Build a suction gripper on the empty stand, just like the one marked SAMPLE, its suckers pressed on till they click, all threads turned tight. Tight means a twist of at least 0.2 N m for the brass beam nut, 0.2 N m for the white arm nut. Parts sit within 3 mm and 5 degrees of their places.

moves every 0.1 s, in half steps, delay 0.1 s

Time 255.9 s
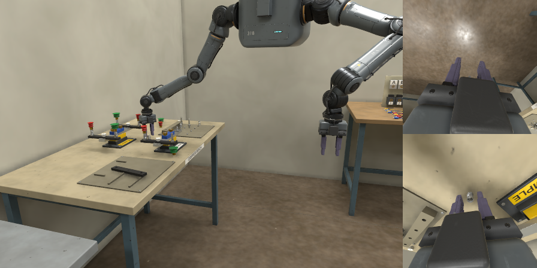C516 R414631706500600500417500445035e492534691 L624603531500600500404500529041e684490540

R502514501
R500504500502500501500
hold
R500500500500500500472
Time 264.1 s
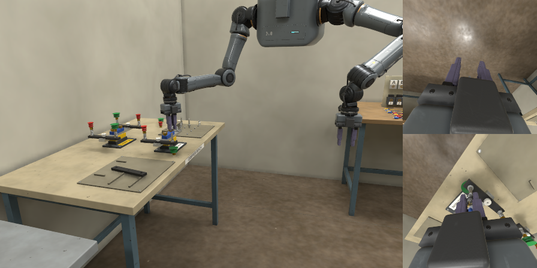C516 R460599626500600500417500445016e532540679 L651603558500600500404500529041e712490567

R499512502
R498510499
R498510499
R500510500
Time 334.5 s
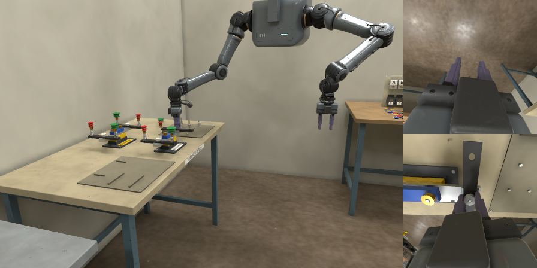C516 R461615692500600500529500596025e529538745 L655603622500600500404500529041e716491631

R500500500503604499500
R500500500500604500500
R500500500500602500500
R500500500500580500500
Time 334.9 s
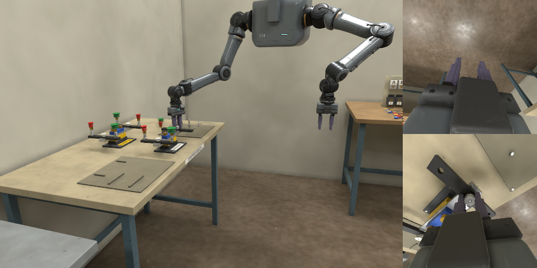C516 R461615691501600500588500547025e534539741 L655603622500600500404500529041e716491631

R503500499500552500510
R503500499501526498500
hold
R502500501500502500500
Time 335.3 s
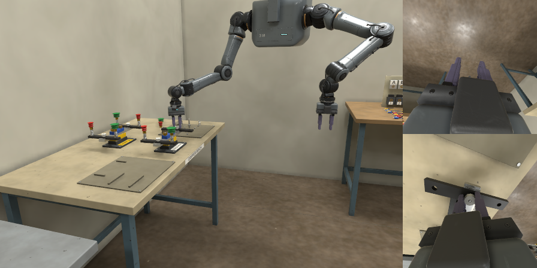C516 R461615691501600500599499515035e534539739 L655603622500600500404500529041e716491631

R500500500500498500500
R500500500500484500500
R498500499500466500500
R499500502500436500500
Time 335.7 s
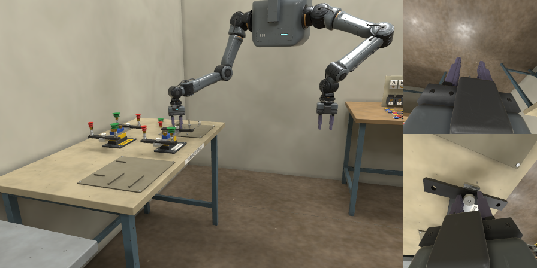C516 R461615691501600500597499523035e534539740 L655603622500600500404500529041e716491631

R497500501500410500500
R500500500498398499500e479496520
R500500500498396499500
R499500502498398499500
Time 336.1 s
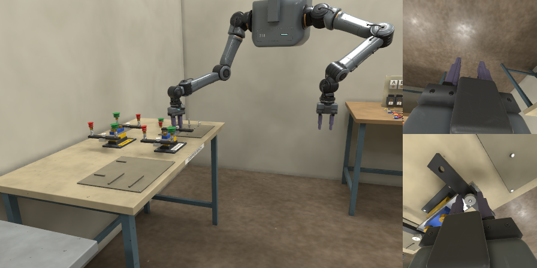C516 R461615691501600500561499580035e530538744 L655603622500600500404500529041e716491631

R500500500498396499500
R501498498498396499500
R498498499498398499500
R498500499498398499500
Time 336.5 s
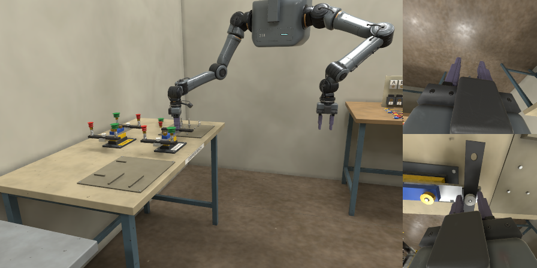C516 R461615691500600500485500599035e524536746 L655603622500600500404500529041e716491631

R500500500498398499500e457476510
R500500500498398499500
R497500501498398499500
R500500500498398499500
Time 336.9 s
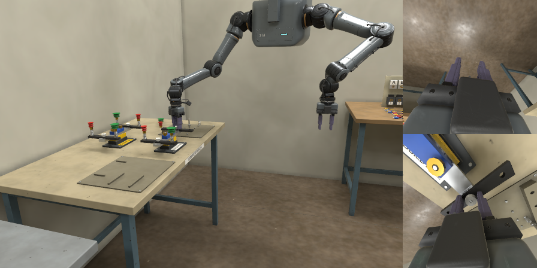C516 R461615691500600500419500559035e515530748 L655603622500600500404500529041e716491631

R500498500500398500500
R500498500500396500500
R499500502499396497500
R499500502498398499500
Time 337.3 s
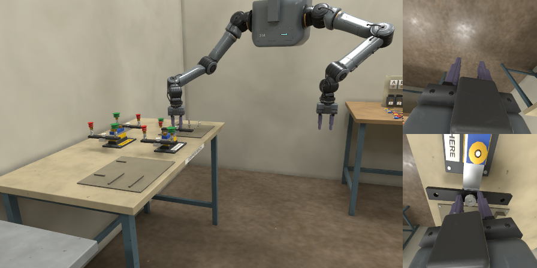C516 R461615691500600500401500484035e508525748 L655603622500600500404500529041e716491631

R500500500500398500500
R501500498500396500500
R498498499498396499500
R499500502498396499500
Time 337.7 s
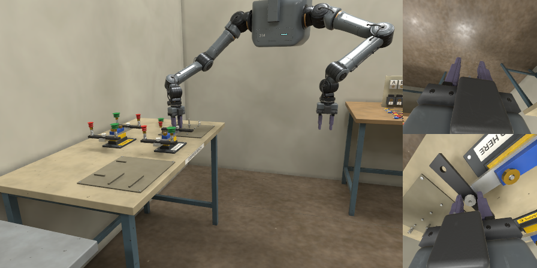C516 R461615691501600500442500418035e503520748 L655603622500600500404500529041e716491631

R500500500500398500500
R501500498500398500500
R498498499498396499500
R500498500498396499500
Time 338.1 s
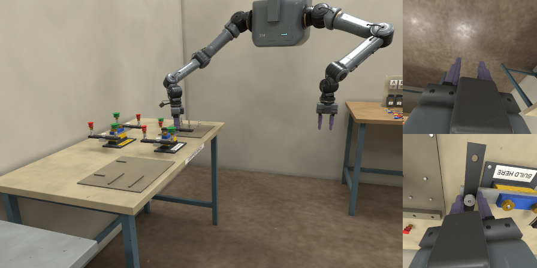C516 R461615691501600500517500401035e499516747 L655603622500600500404500529041e716491631

R500500500500398500500
R500500500500396500500e492490497
R498500499498400499500
R500500500498422499500
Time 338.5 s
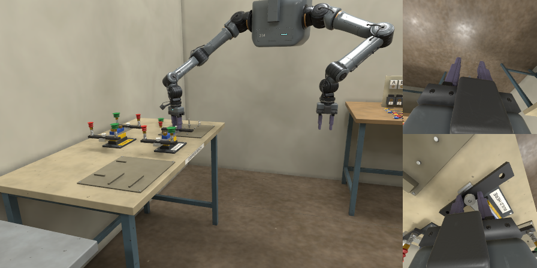C516 R461615691501600500582500443035e497513746 L655603622500600500404500529041e716491631

R500500500499450502500
R500500500500476500500
R500500500500492500500
hold
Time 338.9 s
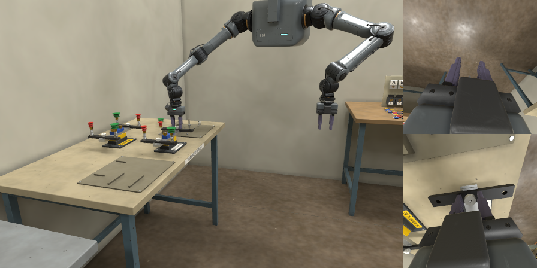C516 R461615692501600500596499473035e496512746 L655603622500600500404500529041e716491631

hold
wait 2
R500500500500500500475
hold
hold
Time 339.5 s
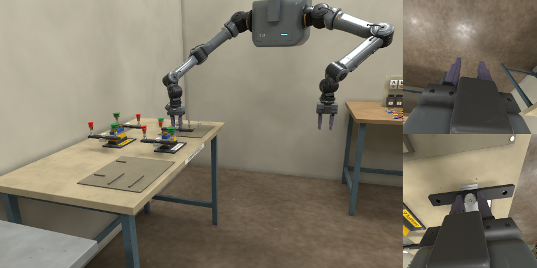C516 R461615691500600500596500473035e496512747 L655603622500600500404500529041e716491631

hold
hold
hold
R500500500500510500500
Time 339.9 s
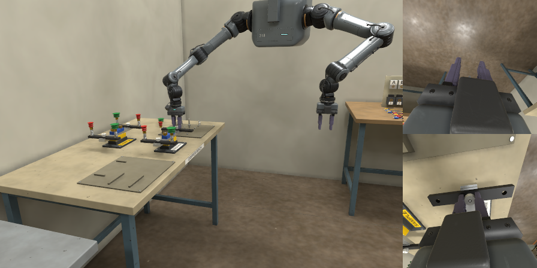C516 R461615691500600500596500473024e496512747 L655603622500600500404500529041e716491631

R500502500500524500500
R500502500500550500500
R500502500500580500500
R500502500500600500500
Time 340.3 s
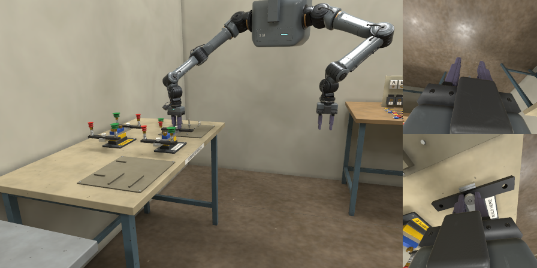C516 R461615691500600500580500439024e497513747 L655603622500600500404500529041e716491631

R500502500501608498500
R502502501501608498500
R503502499500608500500
R503502499502608501500
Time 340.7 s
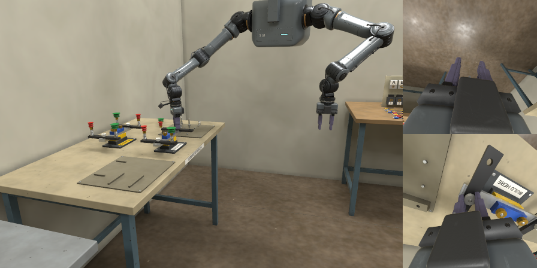C516 R461615692501600500510500401024e500517748 L655603622500600500404500529041e716491631

R503502499502608501500
R502502497500608500500e523524501
R502502497501608498500
R502502497501608498500
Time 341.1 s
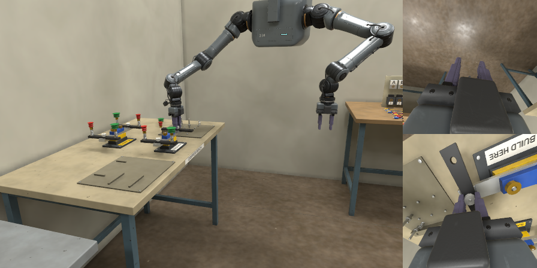C516 R461615692500600500434500425024e504521748 L655603622500600500404500529041e716490631

R502502497500608500500
R502502497500608500500
R502502497500610500500
R501502496500608500500
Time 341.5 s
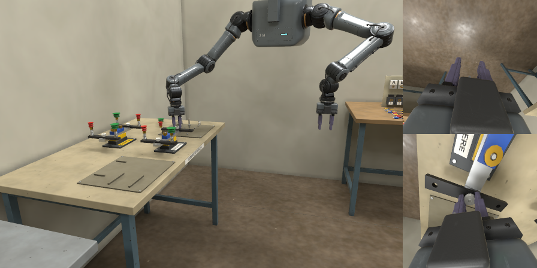C516 R461615692501600500400501497024e509526749 L655603622500600500404500529041e716491631

R501502496500608500500
R501502496500608500500
R501502496500608500500
R501502496502608501500
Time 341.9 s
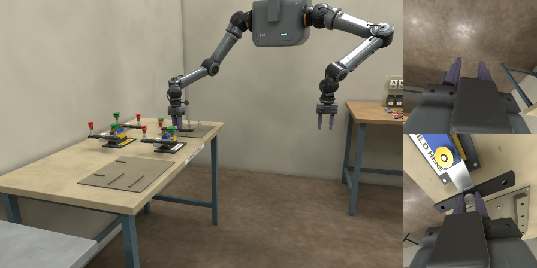C516 R461615692501600500430501571024e517531748 L655603622500600500404500529041e716491631

R499502497502608501500
R499502497500610500500
R499502497500610500500
R499502497502598501500
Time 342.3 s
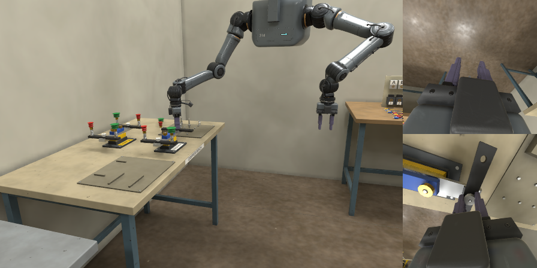C516 R461615692501600500504500600024e525536746 L655603622500600500404500529041e716491631

R499502497502580501500
R498502499500568500500
R498502499500564500500
R500502500500564500500
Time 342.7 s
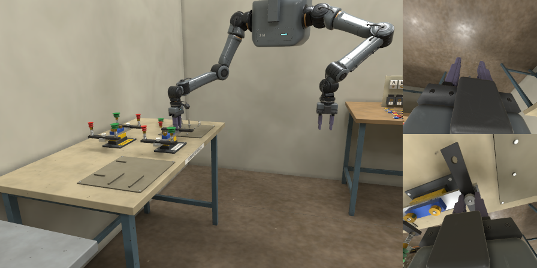C516 R461615691501600500556500583024e530538744 L655603622500600500404500529041e716491631

R500502500500564500500
R500502500503564499500
R500502500503566499500
R500500500500484500500
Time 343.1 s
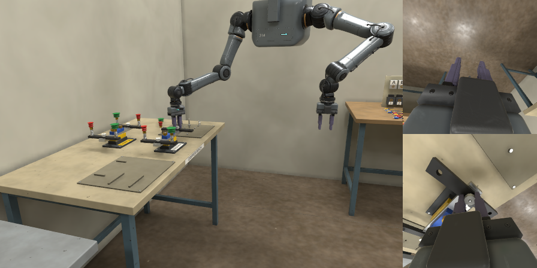C516 R461615691500600500587499549024e533539742 L655603622500600500404500529041e716491631

hold
hold
hold
hold
R500500500500518500500
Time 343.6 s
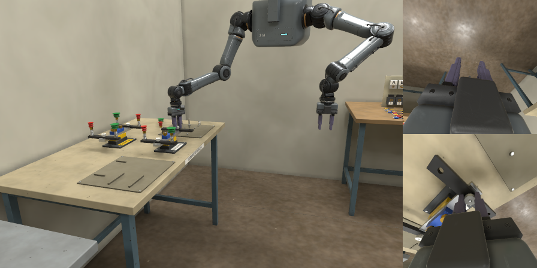C516 R461615691500600500577500563024e532538743 L655603622500600500404500529041e716491631

R500500500500538500500
R500500500500548500500
R500500500500550500500
R502500501500550500500
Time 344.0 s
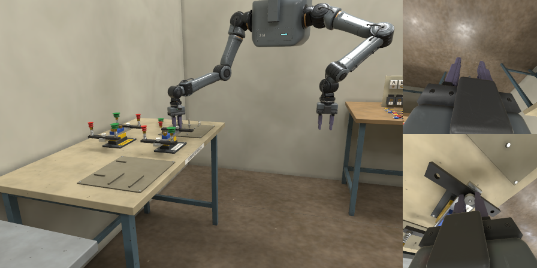C516 R461615691500600499591500542024e534539741 L655603622500600500404500529041e716491631

R502500501500546500500
R502500501501530498500
R502500501501512498512
hold
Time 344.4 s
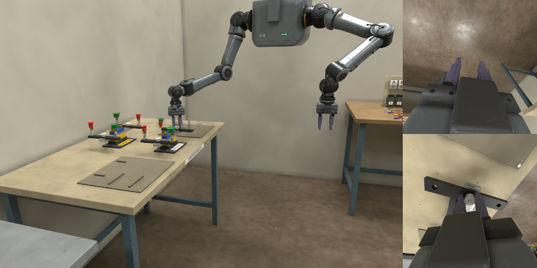C516 R461615691500600499599500517025e534539740 L655603622500600500404500529041e716491631

hold
hold
hold
hold
